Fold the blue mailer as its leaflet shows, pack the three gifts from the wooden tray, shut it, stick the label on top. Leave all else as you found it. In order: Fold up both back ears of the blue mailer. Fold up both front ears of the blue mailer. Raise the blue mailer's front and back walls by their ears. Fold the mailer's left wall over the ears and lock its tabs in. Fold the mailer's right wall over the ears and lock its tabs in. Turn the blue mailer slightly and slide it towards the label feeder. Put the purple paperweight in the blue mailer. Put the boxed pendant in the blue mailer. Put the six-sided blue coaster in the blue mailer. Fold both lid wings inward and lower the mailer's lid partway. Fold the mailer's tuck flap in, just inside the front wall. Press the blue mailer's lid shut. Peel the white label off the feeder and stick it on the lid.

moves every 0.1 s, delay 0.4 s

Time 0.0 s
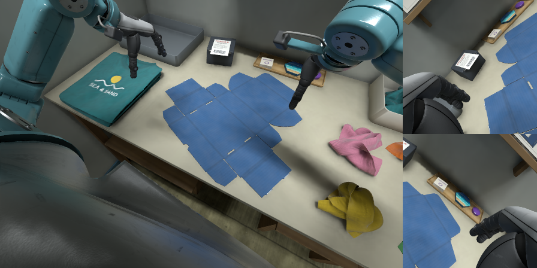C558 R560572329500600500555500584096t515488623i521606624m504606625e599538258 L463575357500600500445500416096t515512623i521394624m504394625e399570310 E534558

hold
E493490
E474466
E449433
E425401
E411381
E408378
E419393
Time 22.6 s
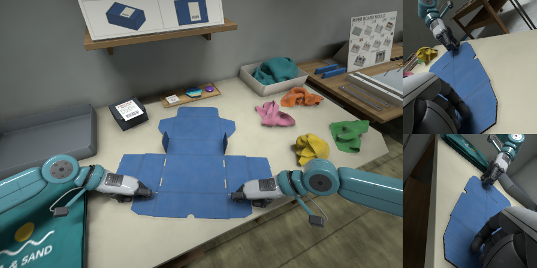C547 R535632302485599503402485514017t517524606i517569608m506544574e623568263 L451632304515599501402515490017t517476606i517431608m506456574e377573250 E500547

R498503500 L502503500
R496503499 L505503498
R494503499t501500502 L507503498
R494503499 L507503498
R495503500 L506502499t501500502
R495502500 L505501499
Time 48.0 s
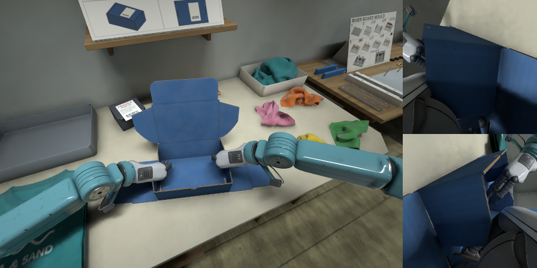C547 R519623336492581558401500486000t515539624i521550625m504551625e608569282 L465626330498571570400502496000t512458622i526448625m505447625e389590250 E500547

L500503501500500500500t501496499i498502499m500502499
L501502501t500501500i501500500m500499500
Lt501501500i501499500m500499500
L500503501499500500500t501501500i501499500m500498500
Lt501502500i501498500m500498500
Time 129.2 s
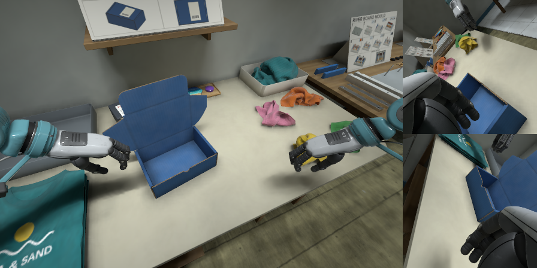C547 R575601313500600503402499518027t515526624i521568625m504568625e634543250 L447589307506599512408510463027t515474624i521432626m504432625e375571247 E500547

R510501495
hold
hold
hold
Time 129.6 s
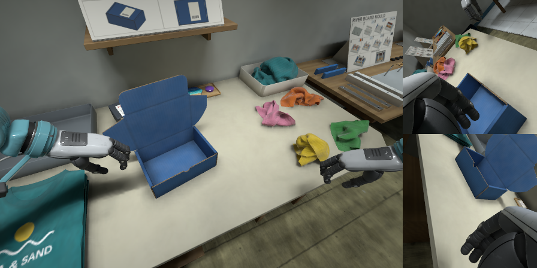C547 R590603306500600501408500540027t515526624i521568625m504568625e637538232 L447589307506599512408510463027t515474624i521432626m504432625e375571247 E500547

hold
hold
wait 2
B500499502
B500496508
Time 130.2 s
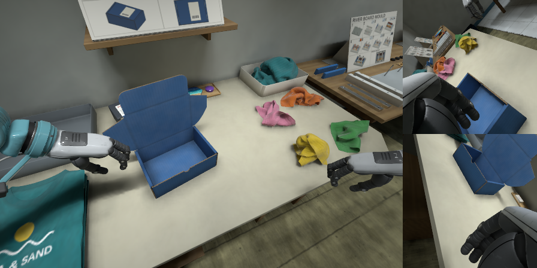C547 R594603304500600500410500544027t515526624i521568625m504568625e637537230 L447589307506599512408510463027t515474624i521432626m504432625e375571247 E500547

B500490516
L501499500 B500485525
B500480534
B501476542
B501472549
B501468555
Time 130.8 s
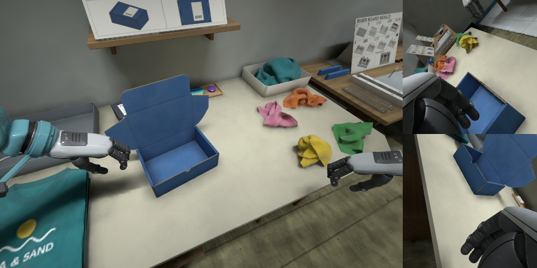C547 R594603304500600500410500544027t515526624i521568625m504568625e637537230 L447589307506599512408510463027t515474624i521432626m504432625e375571247 E500547

B502464561
B502461567
B503459572
B503457575
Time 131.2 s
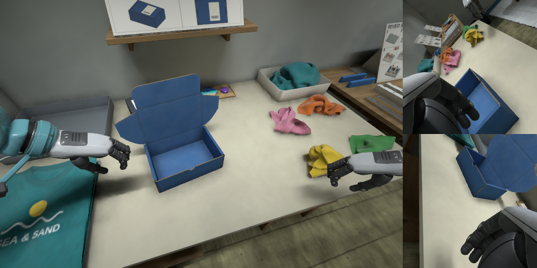C547 R594603304500600500410500544027t515526624i521568625m504568625e637537230 L447589307506599513408510463027t515474624i521432626m504432625e375571247 E500547

B503455578
B503454580
B503453582
L500501500 B503453582
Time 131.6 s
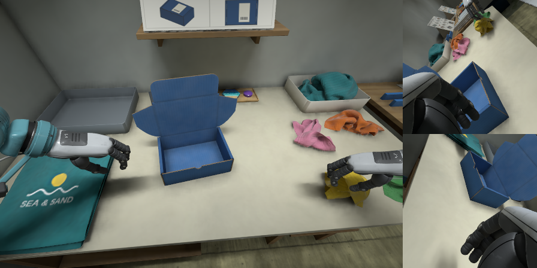C547 R594603304500600500410500544027t515526624i521568625m504568625e639537234 L447589307506599513408510463027t515474624i521432626m504432625e376571244 E500547

B503454580
B503455578
B503456576
B503458573
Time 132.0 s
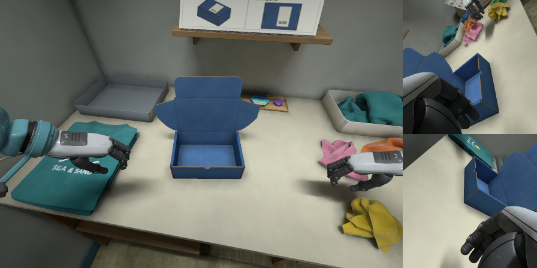C547 R594603304500600500410500544027t515526624i521568625m504568625e637537230 L447589307506599513408510463027t515474624i521432626m504432625e375571247 E500547

B502461568
B501464562
B501467556
B501471550
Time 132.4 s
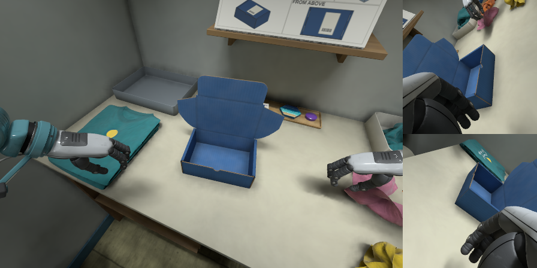C547 R594603304500600500410500544027t515526624i521568625m504568625e637537230 L447589307506599513408510463027t515474624i521432626m504432625e375571247 E500547

B501476543
B501480535
B501485527
B500489518
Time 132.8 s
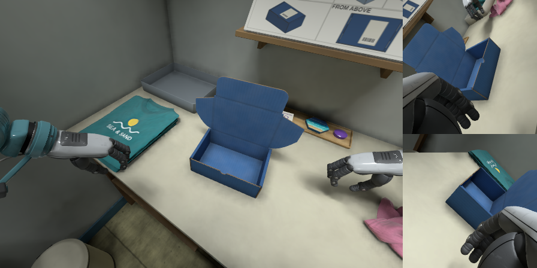C547 R594603304500600500410500544027t515526624i521568625m504568625e637537230 L447589307506599513408510463027t515474624i521432626m504432625e375571247 E500547

B500494510
hold
hold
hold
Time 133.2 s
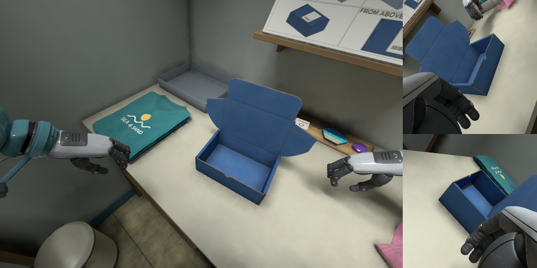C547 R594603304500600500410500544027t515526624i521568625m504568625e637537230 L447589307506599513408510463027t515474624i521432626m504432625e375571247 E500547

hold
hold
Rt500499501i500502501
Rt500491502i499511503m500493496
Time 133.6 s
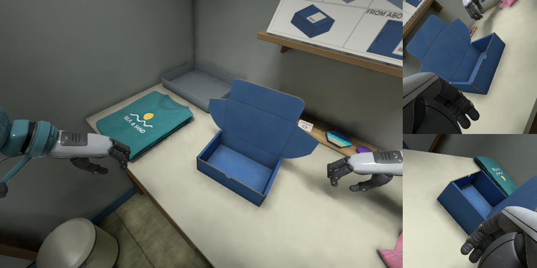C547 R594603304500600500410500544027t515526624i521568625m504568625e637537230 L447589307506599512408510463027t515474624i521432626m504432625e375571247 E500547

Rt500478502i497524502m501481478
Rt500470500i495528499m502479463
Rt500471497i495526496m502487460
Rm501495472
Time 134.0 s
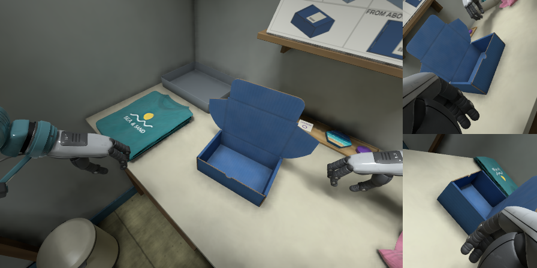C547 R594603304500600500410500544028t515525625i521569626m504567625e637537230 L447589307506599512408510463027t515474624i521432626m504432625e375571247 E500547

Rm500498489
Rm500499495
hold
hold
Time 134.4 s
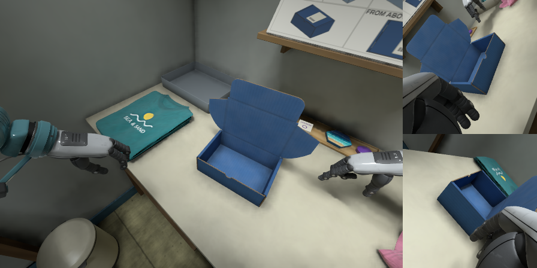C547 R594603304500600500410500544065t515493625i516602625m506545583e637537230 L447589307506599512408510463027t515474624i521432626m504432625e375571247 E500547

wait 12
R507501505500504499500t500503501i500491502
R514503511501508498500t500509502i500485502
R522505518502513497500t500511501i500484501
R527506522502516497500t500512500i500488500
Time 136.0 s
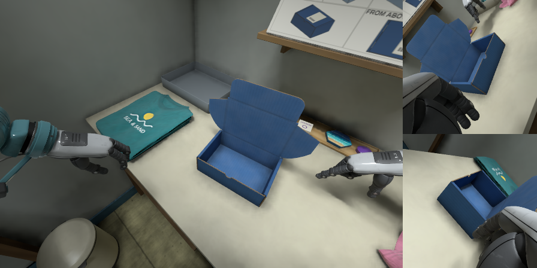C547 R594603304500600500410500544072t515488623i515606624m506544575e637537230 L447589307506599512408510463027t515474624i521432626m504432625e375571247 E500547

R531507524502518496500t500510500i500496500
R532507525503519496500t500510500i500496500
R533507526503519495500t500506501i500491500m500500499
R533507526503519495500t500500499i500499500
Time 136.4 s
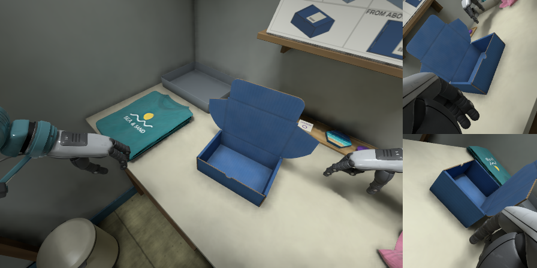C547 R598604307502600501414501551060t515494625i515594626m506544575e637537231 L447589307506599512408510463027t515474624i521432626m504432625e375571247 E500547

R532507526503519496500t500499500i500499500
R532507525503519496500t501510499i501491499m500500498
R532507525503519495500t500501500i500501500m500500501
R533507526503519495500t500501500m500500501
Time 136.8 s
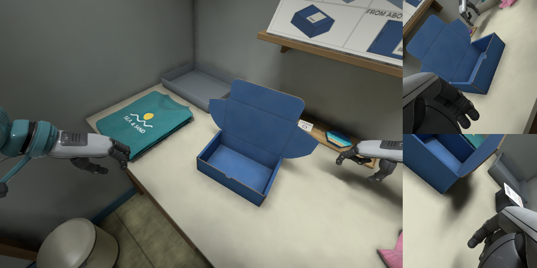C547 R611607317508600503430503572043t515507625i515585625m506544575e637538233 L447589307506599512408510463027t515474624i521432626m504432625e375571247 E500547

R532508526502519495500
R532507526502519495500
R532507526503519495500
R532507526503519495500
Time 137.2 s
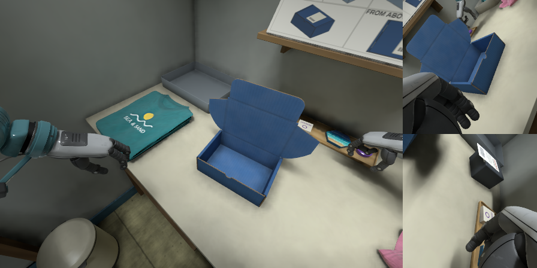C547 R626610329515599503456504590033t515512624i516577625m506544573e636541239 L447589307506599512408510463027t515474624i521432626m504432625e375571247 E500547

R529506524503517496500
R525505521502515496500
R519504515502511497500
R513503510501507498500e495501512
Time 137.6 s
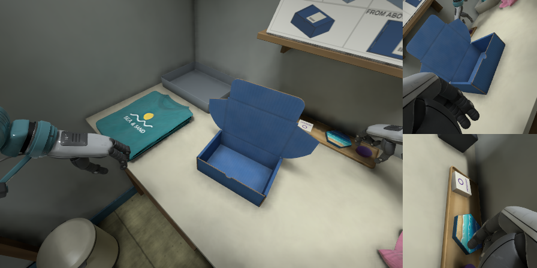C547 R640613340522598501482503598039t515510625i515584626m506544574e635545247 L447589307506599512408510463027t515474624i521432626m504432625e375571247 E500547

hold
R502500502500501499500
R500500500
hold
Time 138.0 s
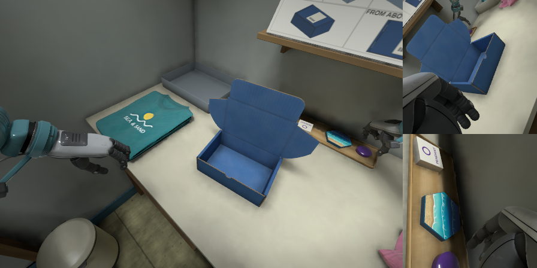C547 R651615348526597499503501600039t515510625i515584626m506544574e632549256 L447589307506599512408510463027t515474624i521432626m504432625e375571247 E500547

hold
R501508501501500499500
R501517502
R500524502
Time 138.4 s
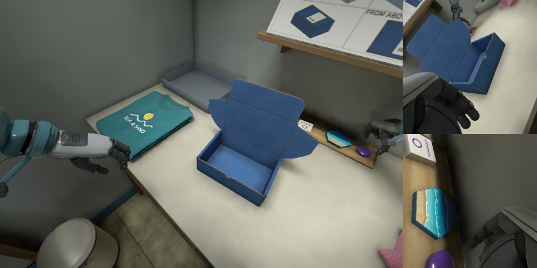C547 R652616350527596498506500600039t515510625i515584626m506544574e631549258 L447589307506599512408510463027t515474624i521432626m504432625e375571247 E500547

R500524502
R500518501
R500511501
hold
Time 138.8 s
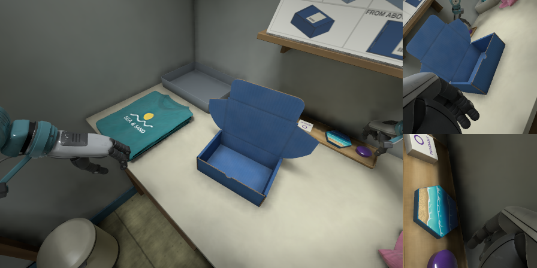C547 R653619350528596499506500600039t515510625i515584626m506544574e630550259 L447589307506599512408510463027t515474624i521432626m504432625e375571247 E500547

R500502499
hold
hold
Rt501502500i500498500
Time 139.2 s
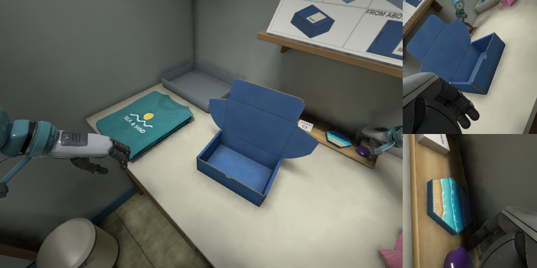C547 R653627351528596499506499600039t515509625i515584626m506544574e629553261 L447589307506599512408510463027t515474624i521432626m504432625e375571247 E500547

Rt501505500i500496500
hold
Ri500495500
Ri500495500
Ri500495500
Rt501504500i501495500
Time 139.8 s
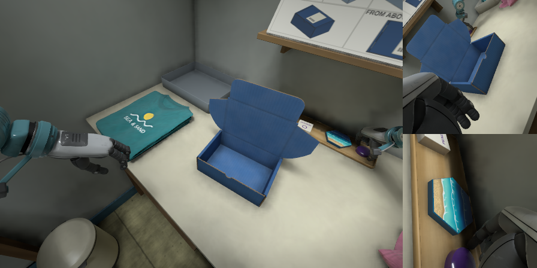C547 R653627351528596499506500600038t514510624i515582626m506544574e629553261 L447589307506599512408510463027t515474624i521432626m504432625e375571247 E500547

Rt501504500i501494500
Rt501505500
Ri500494500
Rt501505500i500494500
Rt501503499i501496499
Rt501511499i501489498m500500498
Rt502517497i502483496m500500497
Rt502519497i502482496m500500497
R500499500t502520497i502481496m500500497
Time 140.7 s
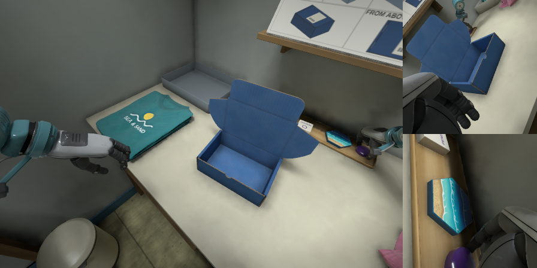C547 R652627351528596499506499600030t514515625i515575626m506544574e629553261 L447589307506599512408510463027t515474624i521432626m504432625e375571247 E500547

R500495500m500500497
R500489500m500500497
R500482499m500500497
R499477498t501514498i502487497m500500497
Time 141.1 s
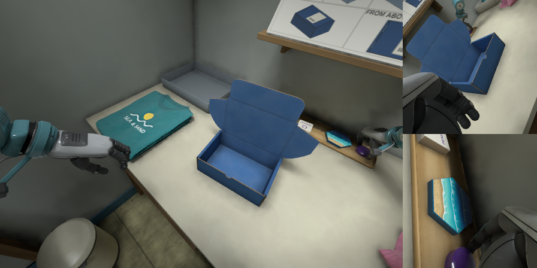C547 R653627351528596499506499600027t515516624i515573625m506544572e629553261 L447589307506599512408510463027t515474624i521432626m504432625e375571247 E500547

R498475497t500509499i501491499m500500497
R499483498m500500497
R499493499i501491498m500500497
Rm500501498
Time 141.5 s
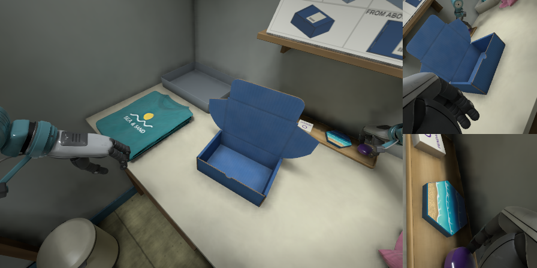C547 R652624351528596499506499600027t515516624i515573625m506544568e630552260 L447589307506599512408510463027t515474624i521432626m504432625e375571247 E500547

hold
Rt500510498i501490498
R497500498500498501500t501513498i502487498
R491499493499495501500t501515498i502485497
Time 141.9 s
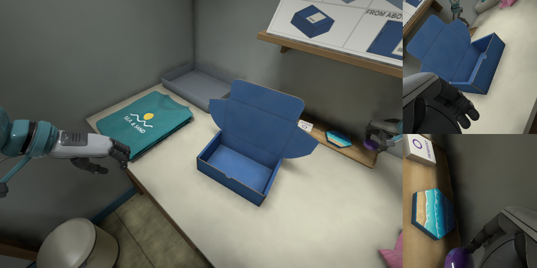C547 R652616350528596499506499600028t515516624i515574626m506544564e631549257 L447589307506599512408510463027t515474624i521432626m504432625e375571247 E500547

R485497488499490502500t501517497i502483496
R479496484498486503500t502519497i502482496
R475495480498484504500t502520497i502481496
R472495478497482504500
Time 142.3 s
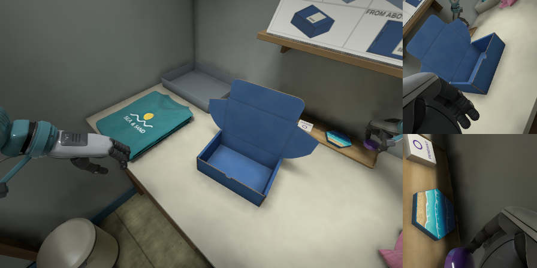C547 R651616349527596499505500600028t514516624i515573625m506545563e631549257 L447589307506599512408510463027t515474624i521432626m504432625e375571247 E500547

R471495477497481505500
R470495477497481505500
R471495477497481505500
R472495477497480505500
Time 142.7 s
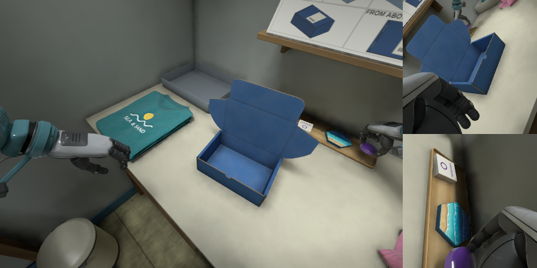C547 R643614343524597501487502599028t515516624i515573625m506545563e634546250 L447589307506599512408510463027t515474624i521432626m504432625e375571247 E500547

R474495477497480505500
R476496477497481505500
R478496477497481505500
R481495477498480505500
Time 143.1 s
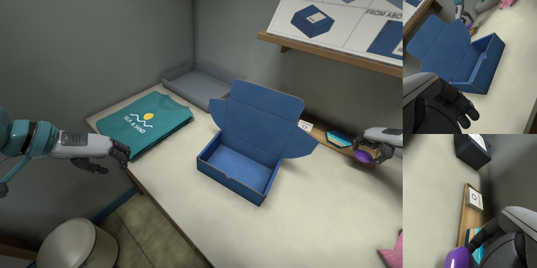C547 R631612334518598503461504592027t515517624i515573626m506545563e636543242 L447589307506599512408510463027t515474624i521432626m504432625e375571247 E500547

R481495478498480505500
R481496478497481504500
R476496476497481504500
R469495474497481504500
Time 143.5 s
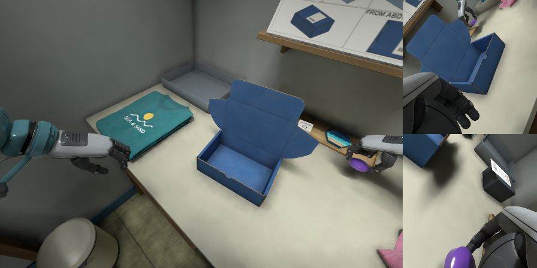C547 R621610324511599504437504578027t515517624i515573626m506545563e637540237 L447589307506599512408510463027t515474624i521432626m504432625e375571247 E500547

R462494474497484504500t501517497i502482496
R454495477497489503500t501519496i502481495
R449496481497493502500t501516497i502483496
R447496485497495502500t501518497i502481496
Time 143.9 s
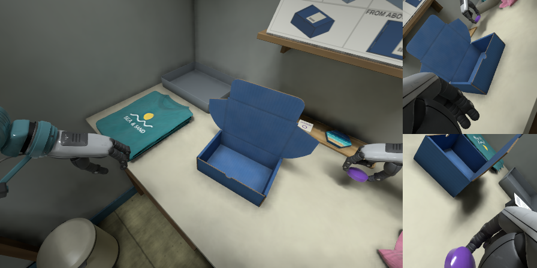C547 R612608314504600503418502557027t515517624i515573626m506545563e637539234 L447589307506599512408510463027t515474624i521432626m504432625e375571247 E500547

R446496489497496502500t502520496i502481495
R445497492498497501500
R445498497499498501500
R445498503499498501500t501517497i502484496e494515536
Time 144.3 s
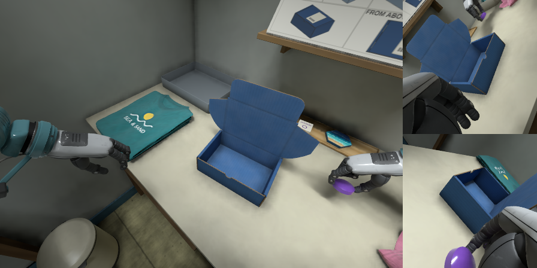C547 R593606304500600499409500541028t514516624i515573625m506545563e637538233 L447589307506599512408510463027t515474624i521432626m504432625e375571247 E500547

R445497510500500500500t500511498i501490498m500500499e491515543
R447495517503502498500t501509499i501491499
R449494522505505498500t501511498i501489498
R452492526506507498500t501513498i501487497
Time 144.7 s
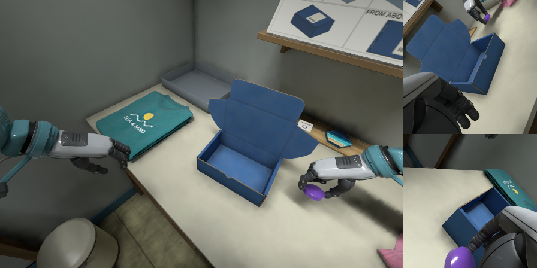C547 R571605301499600496407500537028t515516624i515573625m506545563e636542240 L447589307506599512408510463027t515474624i521432626m504432625e375571247 E500547

R454493529507508497500t501515498i502485497
R455494532508509497500t501517497i502484496
R455497534508509497500t501519497i502482496
R456502534508509497500t501520497i502481496e457509543
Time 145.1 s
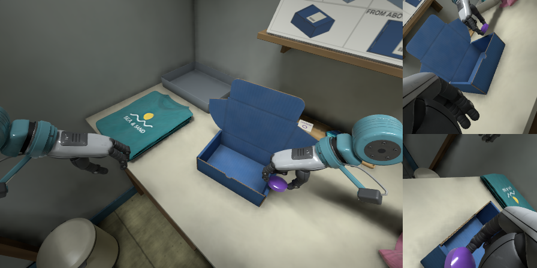C547 R548603307501600499408501539028t515516624i515573626m506545562e630548260 L447589307506599512408510463027t515474624i521432626m504432625e375571247 E500547

R461513531506507497500
R469527525504505498500
R482539515
R495546505
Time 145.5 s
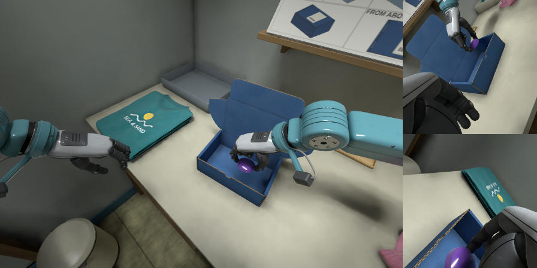C547 R529601320506599509413501550028t514516624i515573625m506545562e616554280 L447589307505599512408510463027t515474624i521432626m504432625e375571247 E500547

R503545500501500500500
R503538498
R502526499
R501516500t501513498i502486497
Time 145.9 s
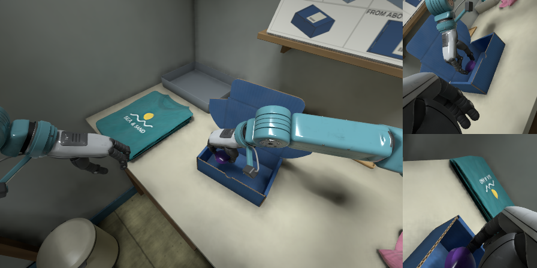C547 R516610330510599514417500556027t514517624i515573626m506545562e601560291 L447589307506599512408510463027t515474624i521432626m504432625e375571247 E500547

R501508500t500508499i501491499
hold
R501504500t501511498i502489498
Rt502514498i502487497
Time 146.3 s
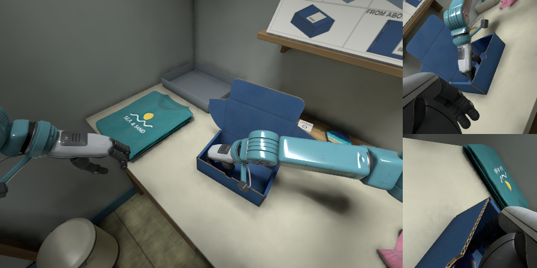C547 R516625330510598515417500556027t514517624i515573626m506545562e600568288 L447589307506599512408510463027t515474624i521432626m504432625e375571247 E500547

Rt502516498i502486497
Rt501513498i501489498
Rt500504500i500496500
Rt500499500i500501500
Rt500498500i500502500
Rt500498500i500503500
Rt500497500i500503500
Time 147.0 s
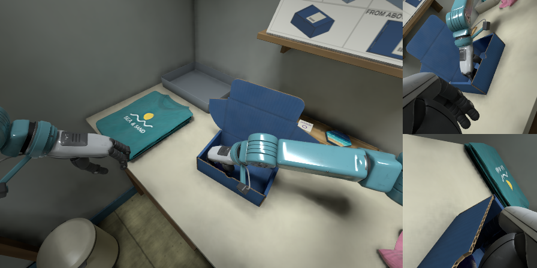C547 R516627331509598515417499556028t514515624i515572625m506545562e600569288 L447589307506599512408510463027t515474624i521432626m504432625e375571247 E500547

Rt501494500i501508500m500499502
Rt502493500i501511500m500499506
Rt502492500i501512500m500500507
Rm500500506
Rt502495500i500506500m500500506
R502504499i500502500
Rt502502500i500499500m500500504
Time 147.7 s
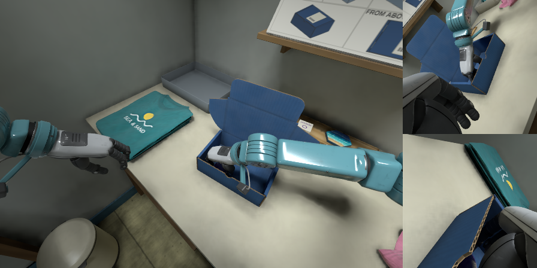C547 R516627331509598515417499556035t514511624i515579625m506544564e600569288 L447589307506599512408510463027t515474624i521432626m504432625e375571247 E500547

Rt501509500i500491500m500500501
Rt502517499i501484499m500500497
Rt502523498i501478498
R501500499t502517498i501485498m500500498
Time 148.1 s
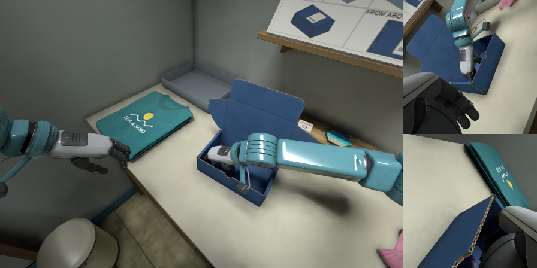C547 R516627331510598515417499556043t514508624i515587625m506544573e600569288 L447589307506599512408510463027t515474624i521432626m504432625e375571247 E500547

R501494500t501503500i500499500m500500501
R501485500t501492501i500508501m500500503e502490504
R500477500t500488501i500511501m500500503e502486505
R498468500t500488500i500511500e501483506
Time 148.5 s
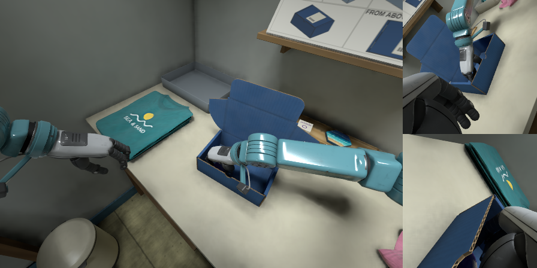C547 R516627331510598515417499556030t514516624i516577625m506544572e600569288 L447589307506599513408510463027t515474624i521432626m504432625e375571247 E500547

R497458501t500494500i500505500e501479508
R505456497
R521461491499500500500
R535472484498500501500
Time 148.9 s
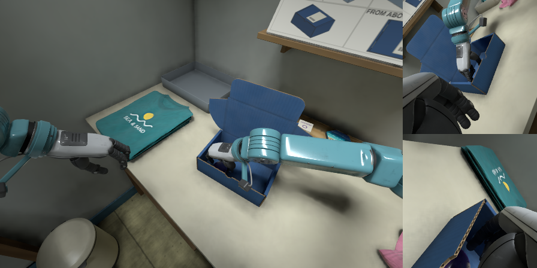C547 R516621330510598515417500556036t515512625i515582626m506544573e601566289 L447589307506599512408510463027t515474624i521432626m504432625e375571247 E500547

R543485479497500502500
R547495477496500502500
R549502477496499502500
R549505478496499502500
